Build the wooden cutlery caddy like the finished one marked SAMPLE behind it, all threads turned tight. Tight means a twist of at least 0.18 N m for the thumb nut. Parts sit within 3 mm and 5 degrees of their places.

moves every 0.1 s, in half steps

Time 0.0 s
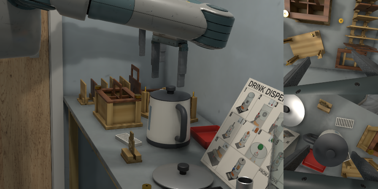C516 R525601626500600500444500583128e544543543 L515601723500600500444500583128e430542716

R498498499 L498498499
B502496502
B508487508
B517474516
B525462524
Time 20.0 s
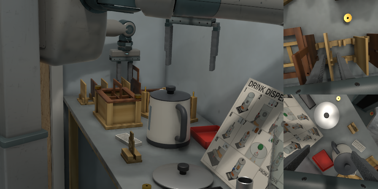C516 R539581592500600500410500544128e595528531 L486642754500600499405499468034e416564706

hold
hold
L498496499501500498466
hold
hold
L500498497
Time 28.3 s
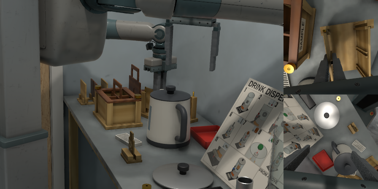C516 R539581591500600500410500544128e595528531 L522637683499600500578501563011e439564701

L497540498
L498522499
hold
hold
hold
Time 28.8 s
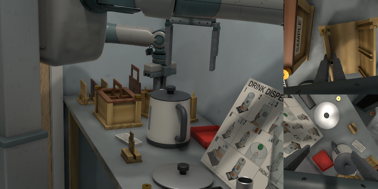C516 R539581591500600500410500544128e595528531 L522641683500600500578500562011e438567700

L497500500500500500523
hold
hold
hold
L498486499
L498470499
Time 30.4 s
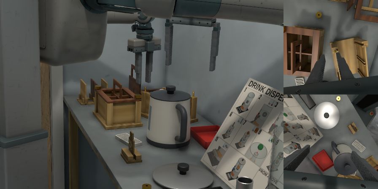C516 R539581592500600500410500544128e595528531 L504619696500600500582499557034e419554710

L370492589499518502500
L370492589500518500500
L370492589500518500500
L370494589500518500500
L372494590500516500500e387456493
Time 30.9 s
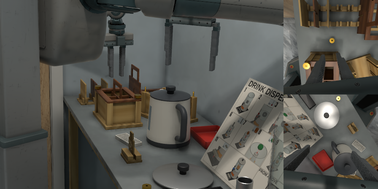C516 R539581592500600500410500544128e595528530 L476618715500600500589500545034e391547712

L373494588500516500500
L374496587502516501500
L380502581502514501500
L394512572502512501500
L415526557500510500500
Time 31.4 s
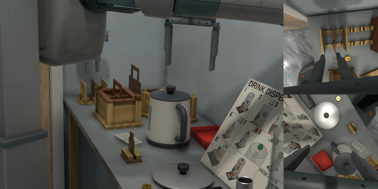C516 R538580592500600500410500544128e595528531 L450619733500600500594500535034e369539708

L440534539
L464542523
L483536510
L493524503
hold
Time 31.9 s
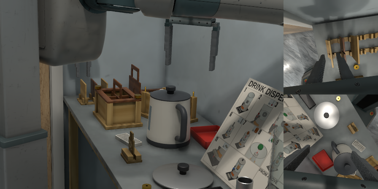C516 R539581592500600500410500544128e595528531 L442626739500600499595500533034e365540706

hold
L500498497
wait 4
L502496497
L503496495
hold
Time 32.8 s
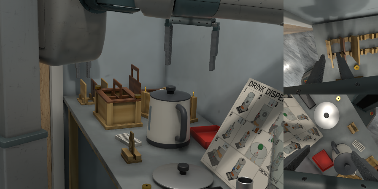C516 R539580592500600500410500544128e595528531 L442627739500600500595500533034e365540706

hold
hold
L500514497
L500532497
L500558497
L500570497
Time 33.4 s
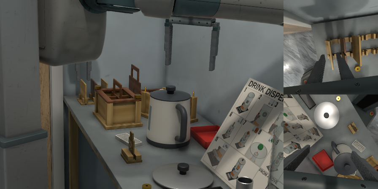C516 R539580592500600500410500544128e595528531 L442632739500600500595500533034e366542706

L500568497
L500554497
L501532498
hold
hold
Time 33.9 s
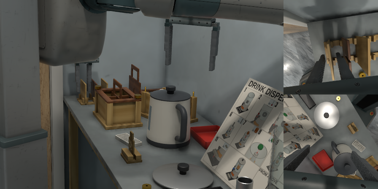C516 R539581592500600500410500544128e595528531 L442643739500600500595500533034e368547706

hold
L500496497502500501466
hold
hold
hold
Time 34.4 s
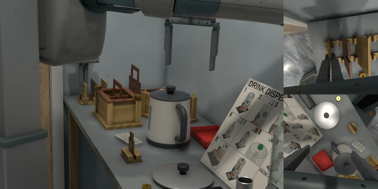C516 R539581592500600500410500544128e595528531 L442643739500600500595500533005e368547706

L500494497
L500478497
L500456497
L501430498
L502414497
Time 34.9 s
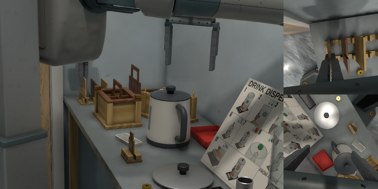C516 R539581592500600500410500544128e595528531 L442635739500600501595500533005e367544706

L510408493500496500500e495466507
L520412482498490499500e504472508
L540420472498480499500e521480512
L559430459499468502500
L584442445499458502500
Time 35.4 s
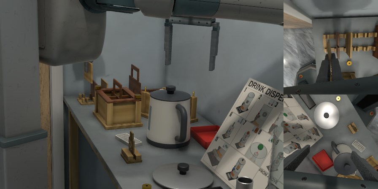C516 R538580592500600500410500544128e595528531 L449618734500600500589500545005e368539708

L601454435499448502500
L615462425500440500500
L623468421500434500500
L625470418500430500500
L625472418500428500500
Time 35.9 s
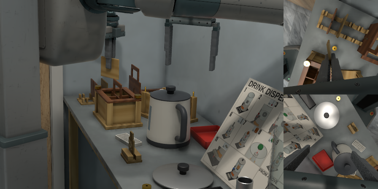C516 R539581592500600500410500544128e595528531 L474611719499600500560500580005e387544712

L627472419500426500500e630524507
L627472419501426498500e632522501
L625474418498424499500e637516495
L625472418500424497500
L625472418498424499500
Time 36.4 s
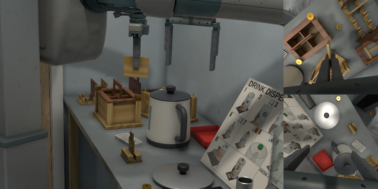C516 R539581592500600500410500544128e595528531 L502606702500600500510500600005e415548712

L625472418501426498500
L627472419500428500500e642502466
L624474419501432498500e640478465
L620480421500436500500e632476460
L612486426501442498500
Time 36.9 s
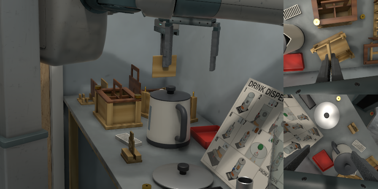C516 R539581591500600500410500544128e595528531 L528601685500600500460500592005e444547706

L598500435500450497500
L583516446500458497500
L561536460500470497500
L543552471501480498500
L522556484
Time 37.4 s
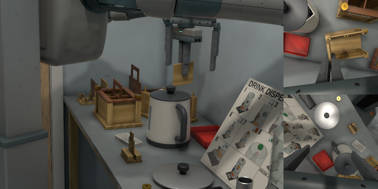C516 R539581591500600500410500544128e595528531 L544607676500600500438500579005e461550697

L507548493
L500530500
L497516500
hold
hold
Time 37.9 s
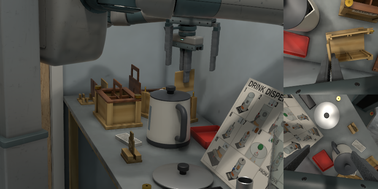C516 R539581591500600500410500544128e595528531 L545613675501600500438500578005e462553695

hold
L497498500
hold
L496500502
L493500503
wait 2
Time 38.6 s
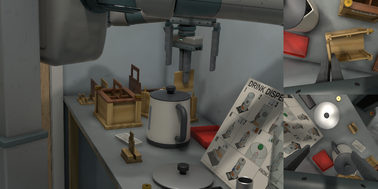C516 R539581591500600500410500544128e595528531 L544613676501600500438500578005e461554695

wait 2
L498500499
L498504499
L497508498
L496512499
L496512499
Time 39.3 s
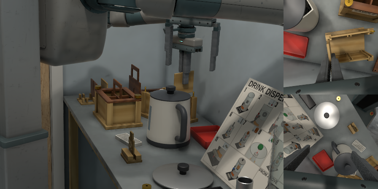C516 R539581591500600500410500544128e595528531 L544615676500600500438500578005e461554695

L497514500
L498512499
L498514499
L498512499
L497512500
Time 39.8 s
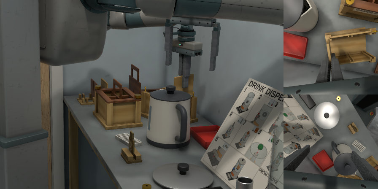C516 R539581591500600500410500544128e595528531 L544618676500600500438500578005e461556694

L497510500
L497510500
L497508500
L498508499
L497506498
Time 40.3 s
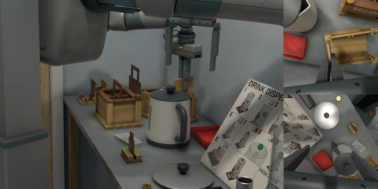C516 R539581591500600500410500544128e595528531 L544620676501600500438500578005e461557694

hold
hold
L497500500
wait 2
L497516500
L497536500e503512492
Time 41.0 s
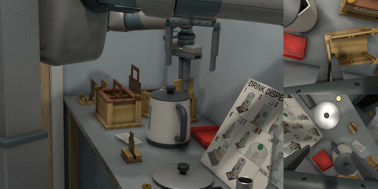C516 R539581591500600500410500544128e595528531 L544621676501600500438500578005e460558694

L497560500e504522488
L497570500
L497574500
L497570500
L496556499
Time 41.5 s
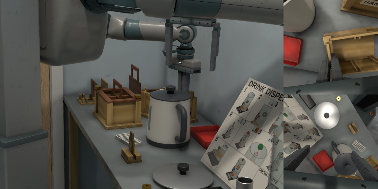C516 R539581591500600500410500544128e595528531 L544636676500600500438500578005e460564691

L497538500
L497520500
L497508500500500500500
hold
hold
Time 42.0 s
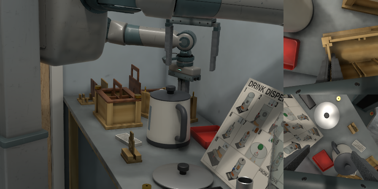C516 R539581591500600500410500544128e595528531 L544641676500600500438500578005e460566689

L497498500500500500529
hold
hold
hold
L498494499
L498480499
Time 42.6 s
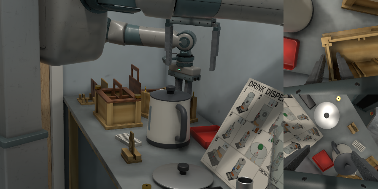C516 R539581591500600500410500544128e595528531 L544641676500600500438500578034e460566689

L498460499
L498436499
L496418499
L488418506500496500500
L477426518500492500500e486464527
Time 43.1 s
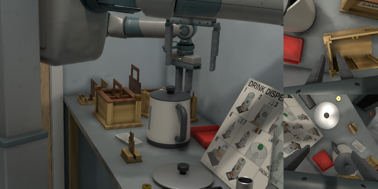C516 R539581591500600500410500544128e595528531 L544629676501600501437500578034e460561692

L456444537500484500500e464472536
L436456555500476500500
L415470574499468502500
L399478585499460502500
L390488596499454502500
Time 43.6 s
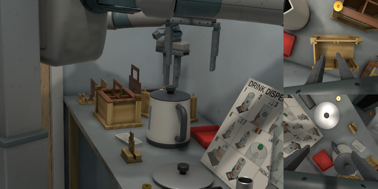C516 R539581591500600500410500544128e595528531 L531620688500600500424500565034e446557701

L387490599500450500500
L386494601500448500500e386492536
L385494599500446500500e389488531
L385494599500444500500e391486525
L386494598499444502500e396488519
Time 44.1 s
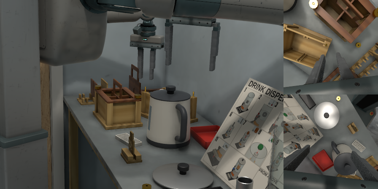C516 R539581592500600500410500544128e595528531 L507618709500600500405500532034e421556709

L387494599499444502500e399486514
L387494599500446500500e406482511
L387494599500448500500
L386496598500450500500
L392502595500454500500
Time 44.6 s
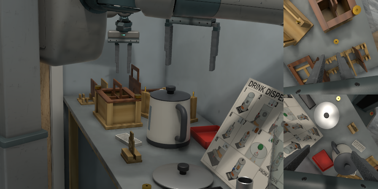C516 R539581592500600500410500544128e595528531 L483618730500600500400500492034e399552711

L398510587500458500500
L416522573502466501500
L435530557502474501500
L458538534502484501500
L476540520
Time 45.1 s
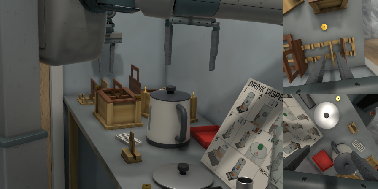C516 R539580592500600500410500544128e595528531 L466623745500600499405500469034e388551710

L490530507
L496516499
L500504497
hold
hold
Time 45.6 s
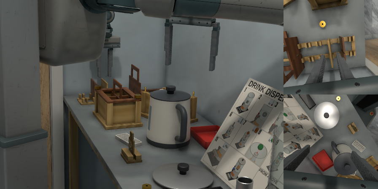C516 R539581592500600500410500544128e595528531 L464627746500600500405500468034e387553709

hold
hold
hold
L502496494
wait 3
L501514498
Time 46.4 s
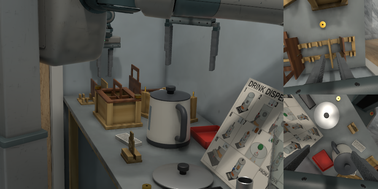C516 R539581592500600500410500544128e595528531 L465627746500600500405500468034e387553709

L501532498
L500556497e513520495
L498568499e515524493
L500566497
L500554497
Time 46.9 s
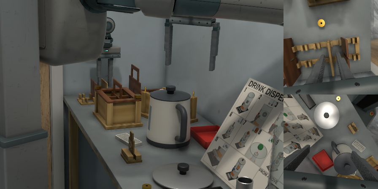C516 R539581592500600500410500544128e595528531 L465639746500600500405500468034e389557708

L500532497
hold
hold
hold
L500498497500500500466
